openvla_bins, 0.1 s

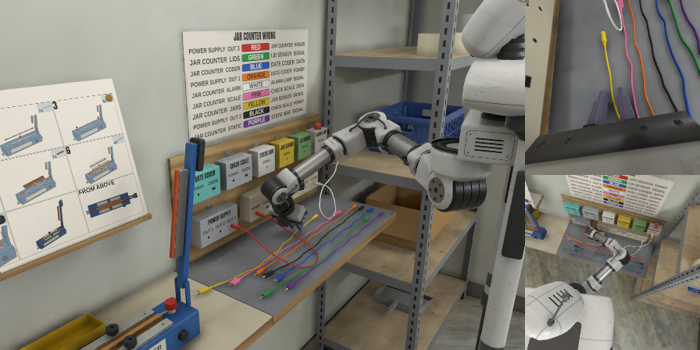R 112 168 1475, 34 54 77, 84 18 -51, 19. Base. Camera 654, -1 -95 -32

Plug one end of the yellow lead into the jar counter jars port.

133 115 132 127 127 130 44 128 128 128
